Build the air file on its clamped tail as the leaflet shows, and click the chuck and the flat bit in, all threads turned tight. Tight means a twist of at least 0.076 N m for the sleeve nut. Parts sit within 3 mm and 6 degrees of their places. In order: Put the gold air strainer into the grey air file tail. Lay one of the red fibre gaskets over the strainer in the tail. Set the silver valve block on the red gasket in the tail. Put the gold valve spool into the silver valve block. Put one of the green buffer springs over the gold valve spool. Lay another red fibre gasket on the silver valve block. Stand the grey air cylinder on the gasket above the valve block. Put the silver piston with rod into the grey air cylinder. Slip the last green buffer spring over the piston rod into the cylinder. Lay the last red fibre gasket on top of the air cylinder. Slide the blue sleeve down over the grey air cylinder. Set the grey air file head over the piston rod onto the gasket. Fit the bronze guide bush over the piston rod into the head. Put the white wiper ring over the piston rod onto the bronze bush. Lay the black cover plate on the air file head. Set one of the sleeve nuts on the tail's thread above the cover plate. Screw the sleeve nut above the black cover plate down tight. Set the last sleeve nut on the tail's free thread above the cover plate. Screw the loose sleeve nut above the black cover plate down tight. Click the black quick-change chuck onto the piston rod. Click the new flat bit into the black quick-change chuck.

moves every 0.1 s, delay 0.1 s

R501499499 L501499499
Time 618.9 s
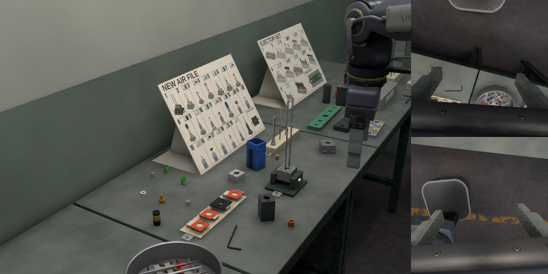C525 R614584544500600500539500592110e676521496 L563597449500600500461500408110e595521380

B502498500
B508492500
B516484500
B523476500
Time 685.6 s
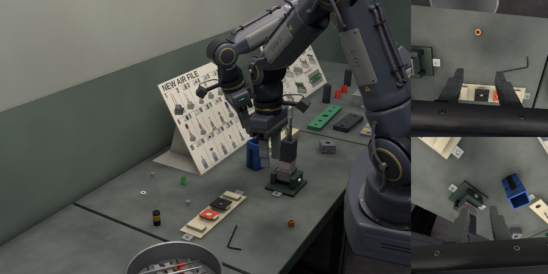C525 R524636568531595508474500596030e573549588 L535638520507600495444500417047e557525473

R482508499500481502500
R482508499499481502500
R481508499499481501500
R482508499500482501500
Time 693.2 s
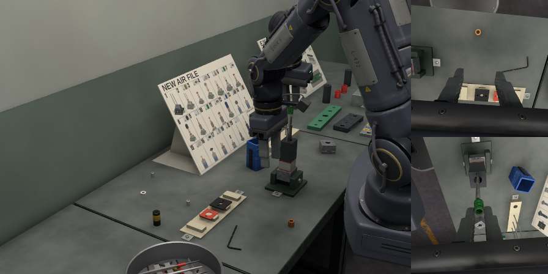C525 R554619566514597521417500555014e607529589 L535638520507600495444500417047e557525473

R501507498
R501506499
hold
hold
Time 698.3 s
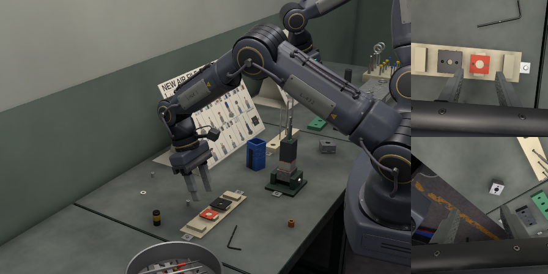C525 R575620599532594510467501594061e625525590 L493663525528594481444500417047e524561494

R518537528501513498500
R515542524501511499500
R514544521501509499500
R514545520501509499500e482519524
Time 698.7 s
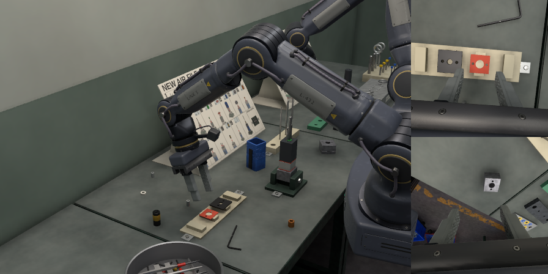C525 R583637612536593504486501599061e621529596 L493663525528594481444500417047e524561494

R513544520501509499500
R513544519501509500500
R512537512500506500500
R511528505
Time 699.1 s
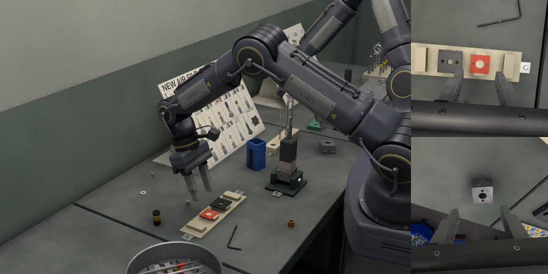C525 R589657620537593500499501600061e614538607 L493663525528594481444500417047e524561494

R506515501
R502504499501500500500
hold
R501499499
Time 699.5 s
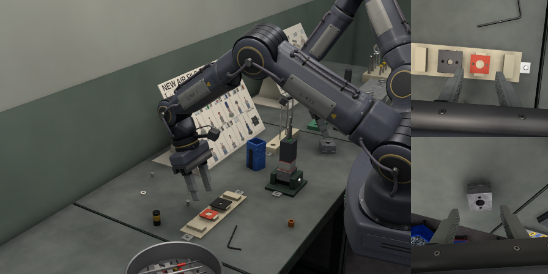C525 R592663621538593500500500600061e611542610 L493663525528594481444500417047e524561494

hold
hold
L503509497
L506518495
R500499499 L507523494
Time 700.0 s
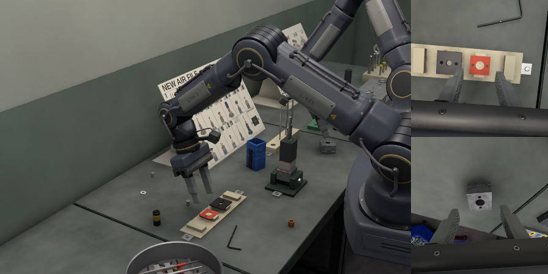C525 R592663621538593500500500600061e611542610 L494666524528594481444500417047e524562494

L508524494
L507519495
L505511497
L502505498
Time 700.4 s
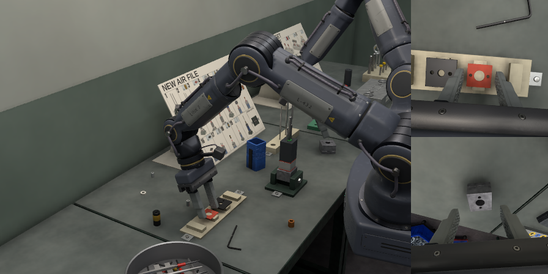C525 R592663621538593500500500600061e611542610 L497675522528594481444500417047e522565495

hold
hold
L501499500500500500487
hold
hold
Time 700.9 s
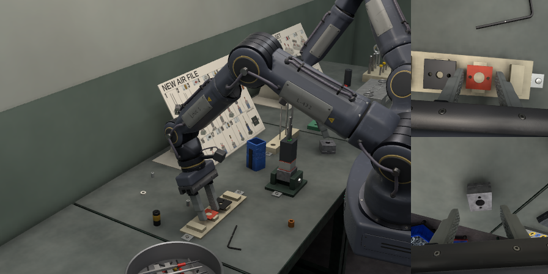C525 R592663621538593500500500600061e611542610 L497676522528594481444500417047e522566495

hold
hold
hold
hold
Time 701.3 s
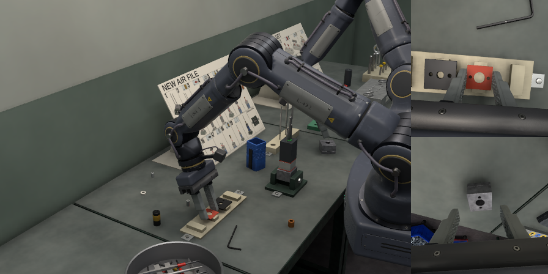C525 R592663621538593500500500600061e611542610 L497676522529594481444500417037e522566495

L500500499500500500496
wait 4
L502485500
L506470502
L516463511
L525463519
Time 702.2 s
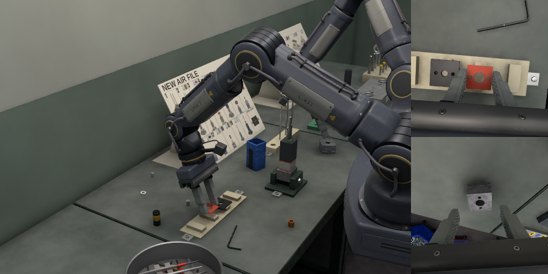C525 R591663621538593500500500600061e611542610 L498670523528594481444500417037e524562494

L529463522
L530463523
L531462523
L531462523
